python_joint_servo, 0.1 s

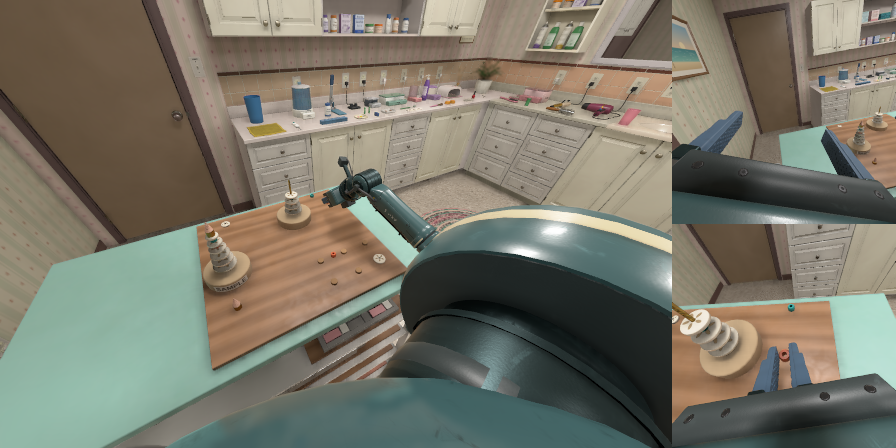R joints 14 44 4 91 -136 58 -2, 575 -474 938, 78 -2 -63, -2 -100 1, 15. L joints -3 58 69 136 -84 72 -14, 338 367 1315, 93 -35 -7, -35 -86 -38, 110. Torso joints 424. Base. Head -43 40. Camera 91 -58 1362, 56 -52 -64, -68 -73 0
right.servo_j([0.252, 0.760, 0.078, 1.594, -2.376, 1.004, -0.030])
right.gripper.move(0.015)
left.servo_j([-0.048, 1.012, 1.202, 2.373, -1.469, 1.261, -0.236])
left.gripper.move(0.110)
torso.move(0.424)
base.move(0.000, 0.000, 0.000)
head.move(-0.752, 0.698)

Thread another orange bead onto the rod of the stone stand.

right.servo_j([0.336, 0.763, 0.039, 1.655, -2.376, 1.105, 0.005])
right.gripper.move(0.012)
left.servo_j([-0.047, 1.013, 1.202, 2.373, -1.469, 1.261, -0.236])
